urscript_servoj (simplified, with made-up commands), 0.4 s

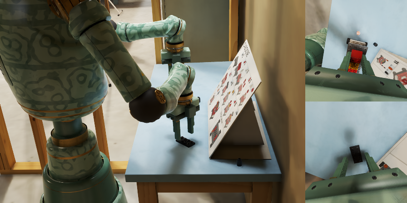R joints 24 31 -53 100 68 -106 -24, 357 -177 779, 0 0 -100, 96 30 0, 51. L joints 44 13 -53 83 81 -123 -19, 462 88 865, 0 1 -100, 94 -35 0, 31. Torso joints 399. Base. Camera -141 -1210 1440, 32 85 -42, 92 -39 -8
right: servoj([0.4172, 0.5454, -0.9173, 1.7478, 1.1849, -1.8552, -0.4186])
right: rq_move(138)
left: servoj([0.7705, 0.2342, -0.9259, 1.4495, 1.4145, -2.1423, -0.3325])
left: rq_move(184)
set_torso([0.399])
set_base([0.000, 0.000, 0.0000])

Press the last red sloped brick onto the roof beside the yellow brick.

left: servoj([0.7661, 0.2295, -0.9294, 1.4426, 1.4023, -2.1301, -0.3381])
left: rq_move(255)
